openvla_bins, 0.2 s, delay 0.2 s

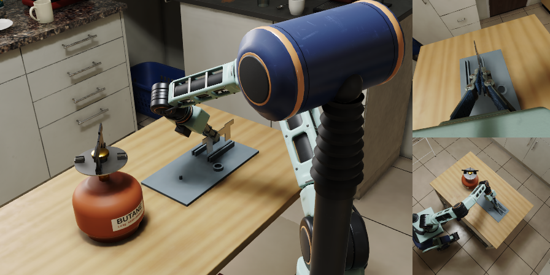R 19 -7 1584, 45 33 83, 79 29 -54, 2. Base. Camera 894, -4 -86 -51

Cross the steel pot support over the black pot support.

112 115 100 127 92 107 0 128 128 128
